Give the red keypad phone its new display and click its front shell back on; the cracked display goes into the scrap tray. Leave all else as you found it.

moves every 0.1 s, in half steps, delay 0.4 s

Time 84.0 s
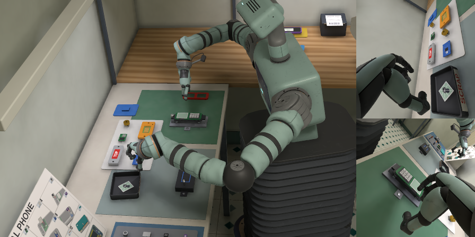C536 R480800705500600500484500401035t513506593i513572594m505536562e537764773 L432789589462593502549522415031t513490591i513431591m505463562e517752524

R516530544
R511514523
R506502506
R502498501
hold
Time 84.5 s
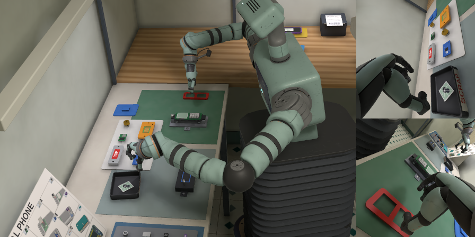C536 R486808725500600499484499401035t513506593i513572594m505536562e554766775 L432789589462593502549522415031t513490591i513431591m505463562e517752524

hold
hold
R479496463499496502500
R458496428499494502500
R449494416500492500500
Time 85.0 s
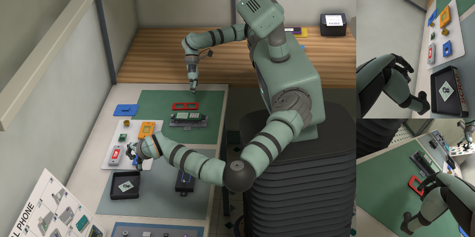C536 R487810728501600500484500401035t513506593i513572594m505536562e557767775 L431789589462593502549522415031t513490591i513431591m505463562e517752524

R452494419499492502500e412522478
R473494450499496502500
R493494483
hold
hold
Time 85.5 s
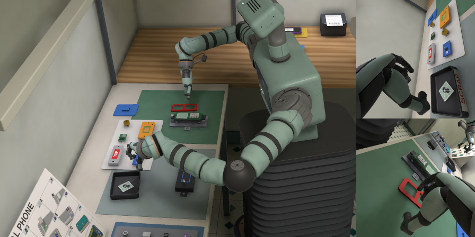C536 R479810716501600500489500401035t513506593i513572594m505536562e543768773 L431789589462593502549522415031t513490591i513431591m505463562e517752524

hold
hold
R498508493500498500500
R497520490
R495526490500498500500
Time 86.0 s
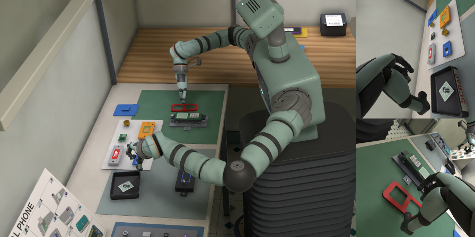C536 R476809710500600500490500400035t513506593i513572594m505536562e537770771 L432789589462593502549522415031t513490591i513431591m505463562e517752524

R496528488500496500500
R498522493
R501514498
R503512499
R503512499
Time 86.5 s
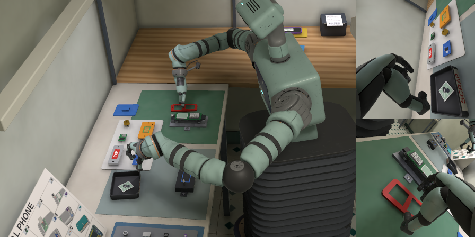C536 R474814708500600500492500400035t513506593i513572594m505536562e535773770 L431789589462593502549522415031t513490591i513431591m505463562e517752524

R503508499
R502506501t501500500
R502508501
hold
hold
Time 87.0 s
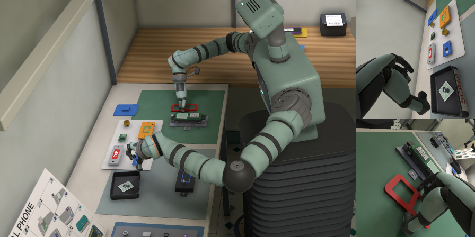C536 R474819707500600500493500400035t513506593i513572594m505536562e535777768 L432789589462593502549522415031t513490591i513431591m505463562e517752524

Rt501507498i501494498
Rt501513498i501488498
Rt501513498i501488498
Rt500505500i500499500
Rt500502499i500497499m500500499
Rt500504499i500494499m500500497
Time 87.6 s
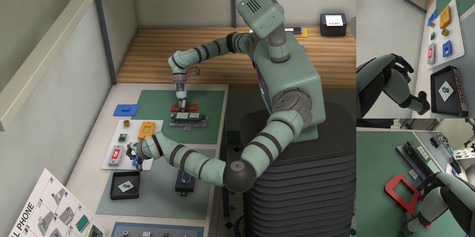C536 R474819707500600500493500400034t513507592i513572593m505536562e535777768 L432789589462593502549522415031t513490591i513431591m505463562e517752524

Rt501505500i501493499
Rm500500497
Rt501506499i501492499m500500497
hold
hold
Rm500500497
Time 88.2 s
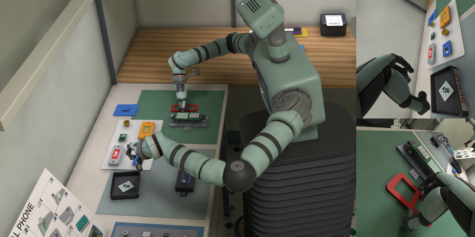C536 R474820707500600500493500400027t513512590i513568591m505536560e535778768 L432789589462593502549522415031t513490591i513431591m505463562e517752524

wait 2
R504500501m500500498
R504498501
R502496501
Rt500505499m500501499
R502492501
R502490501
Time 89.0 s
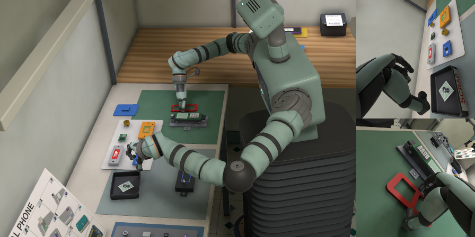C536 R474820707500600500493500400027t513513590i513568591m505536555e535778768 L432789589462593502549522415031t513490591i513431591m505463562e517752524

R502486501
R502478501
R503472499
R503466499
R502460501
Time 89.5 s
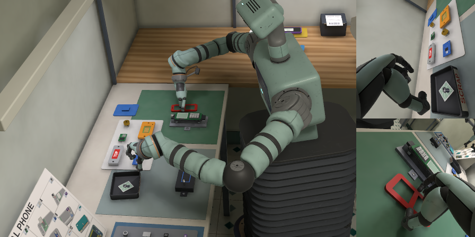C536 R474819707500600500493500400027t513513591i513567591m505537553e535777768 L432789589462593502549522415031t513490591i513431591m505463562e517752524

R502460501
R503460499e496484505
R503460499
R502464501
R502472501
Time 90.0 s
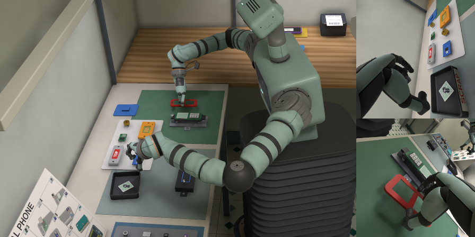C536 R474811708500600500493500400027t513513591i513567591m505537553e534772770 L431789589462593502549522415031t513490591i513431591m505463562e517752524

R503480499
hold
hold
hold
R505496479500502500500
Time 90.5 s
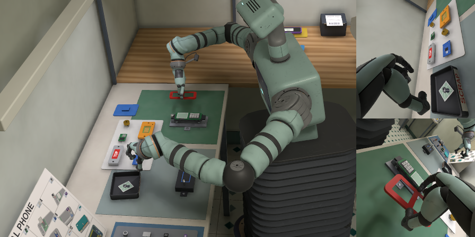C536 R474802708500600500493500400027t513513591i513567591m505537553e532766771 L431789589462593502549522415031t513490591i513431591m505463562e517752524

R510496453500504500500
R516496431499506497500
R518496419499508496500
R516500419499508496500e453528471
R515508427499506497500
